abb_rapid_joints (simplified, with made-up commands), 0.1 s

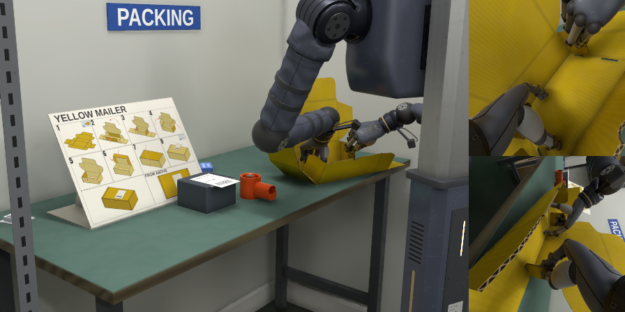R joints 2 38 -18 95 85 -43 -117, 506 -216 55, 71 12 -69, -12 99 5, 0, tips 12 38 124, 24 49 125, 6 50 124, -10 42 56, -22 42 51. L joints 25 12 -66 93 -2 -70 55, 454 -45 15, 1 -1 -100, -97 24 -1, 90, tips 12 7 123, 24 -98 125, 8 -98 123, -10 -41 65, -21 -39 58. Torso joints 761. Base. Camera -991 974 486, 87 -43 -23, -44 -90 0
T_ROB_R: MoveAbsJ [1.8,38.5,-18.5,95.4,85.0,-43.2,-117.5], v10, fine, tool0;
T_ROB_R: g_MoveTo 0.0;
T_ROB_R: Set_thumb [12.1,38.1,123.6];
T_ROB_R: Set_index [24.1,48.8,125.3];
T_ROB_R: Set_middle [6.0,49.7,124.4];
T_ROB_R: Set_ring [-10.1,42.3,56.0];
T_ROB_R: Set_little [-21.9,41.9,51.1];
T_ROB_L: MoveAbsJ [25.1,11.7,-65.8,93.0,-2.2,-69.5,55.5], v10, fine, tool0;
T_ROB_L: g_MoveTo 90.3;
T_ROB_L: Set_thumb [11.7,7.5,123.5];
T_ROB_L: Set_index [23.9,-98.0,125.1];
T_ROB_L: Set_middle [8.0,-97.6,123.2];
T_ROB_L: Set_ring [-9.9,-40.7,64.8];
T_ROB_L: Set_little [-20.9,-39.4,58.4];
Set_torso [761.0];
Set_base [0.0,0.0,0.0];

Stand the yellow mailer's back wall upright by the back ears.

T_ROB_R: MoveAbsJ [3.6,38.6,-19.1,94.9,84.1,-44.4,-115.3], v80, fine, tool0;
T_ROB_R: g_MoveTo 0.2;
T_ROB_R: Set_thumb [22.3,80.2,98.7];
T_ROB_R: Set_index [15.9,26.5,113.4];
T_ROB_R: Set_middle [4.4,30.5,111.7];
T_ROB_R: Set_ring [-10.5,41.8,56.5];
T_ROB_R: Set_little [-21.3,41.0,51.8];
T_ROB_L: MoveAbsJ [24.9,11.5,-65.7,90.5,-1.1,-69.1,55.5], v150, fine, tool0;
T_ROB_L: g_MoveTo 87.6;
T_ROB_L: Set_thumb [14.7,4.6,124.4];
T_ROB_L: Set_index [23.6,-98.3,125.1];
T_ROB_L: Set_middle [6.1,-98.0,125.4];
T_ROB_L: Set_ring [-10.1,-40.7,63.9];
T_ROB_L: Set_little [-20.5,-39.5,58.6];
Set_torso [760.0];
